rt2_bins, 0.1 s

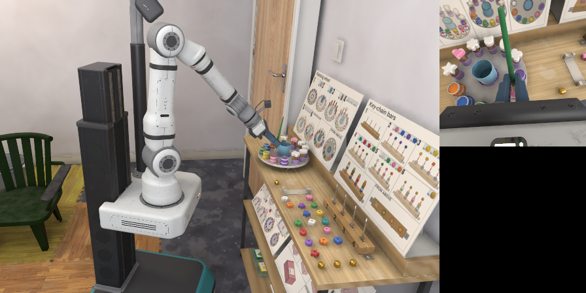R 475 245 116, 73 12 -68, 16 -99 0, 8. Base. Camera 473 -1038 655, -16 90 -41, 98 18 2

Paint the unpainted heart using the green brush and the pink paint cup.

0 127 128 131 128 128 128 255 128 128 128
